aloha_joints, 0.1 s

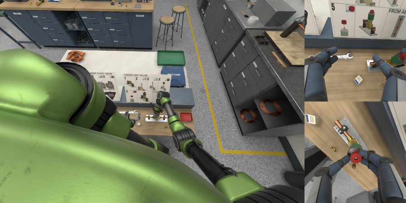R joints -43 25 55 30 -106 51, 393 148 930, 0 0 -100, 100 -9 0, 22, tips 0 -21 144, 12 18 147, -12 19 147. L joints 93 -40 110 55 -104 -6, 273 319 982, 76 29 -58, 36 -93 1, 85, tips 0 52 146, 12 -50 147, -12 -50 147. Torso joints 832. Base. Head 29 63. Camera 89 33 1817, 40 21 -89, 48 -88 0
[1.620, -0.698, 1.922, 0.967, -1.811, -0.105, 0.67, 0.000, 0.052, 0.146, 0.012, -0.050, 0.147, -0.012, -0.050, 0.147, -0.758, 0.441, 0.956, 0.527, -1.858, 0.885, 0.18, 0.000, -0.021, 0.144, 0.012, 0.018, 0.147, -0.012, 0.019, 0.147, 0.832, 0.000, 0.000, 0.000, 0.498, 1.101]

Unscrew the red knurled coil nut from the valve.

[1.620, -0.698, 1.923, 0.967, -1.812, -0.105, 0.67, 0.000, 0.052, 0.146, 0.012, -0.051, 0.147, -0.012, -0.051, 0.147, -0.725, 0.319, 1.140, 0.685, -1.592, 1.374, 0.20, 0.000, -0.024, 0.144, 0.012, 0.019, 0.146, -0.012, 0.019, 0.147, 0.832, 0.000, 0.000, 0.000, 0.497, 1.101]
